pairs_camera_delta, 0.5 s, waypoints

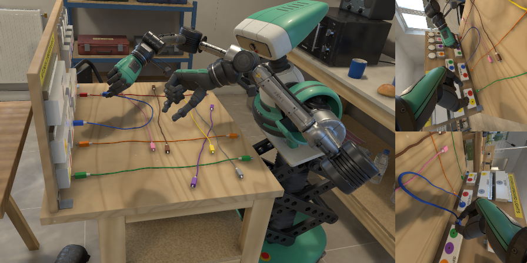R -284 -125 1113, -79 55 28, 5 51 -86, 1, tips 15 35 124, 16 59 125, 6 45 63, -10 41 57, -22 42 52. L -65 -49 856, -64 77 -2, 57 46 -68, 18, tips 16 -24 125, 15 -70 125, 6 -43 74, -10 -40 66, -21 -39 60. Base. Camera 569, 9 -86 -50

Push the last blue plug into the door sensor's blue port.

R: position x=+2 y=+8 z=-115 rotation rx=+0.5 ry=-7.3 rz=-3.8 grip=-1 thumb thumb_x=+2 thumb_y=+17 thumb_z=-6 index index_x=+2 index_y=-16 index_z=-6 middle middle_x=+0 middle_y=+1 middle_z=+0 ring ring_x=+0 ring_y=+1 ring_z=-1 little little_x=+0 little_y=+0 little_z=+0 | L: position x=+0 y=+0 z=+0 thumb thumb_x=+0 thumb_y=+0 thumb_z=+0 index index_x=+0 index_y=+0 index_z=+0 middle middle_x=+0 middle_y=+1 middle_z=-1 ring ring_x=+0 ring_y=+0 ring_z=+0 little little_x=+0 little_y=+0 little_z=+0 | base forward=+0 left=+0 turn_left=+0.0
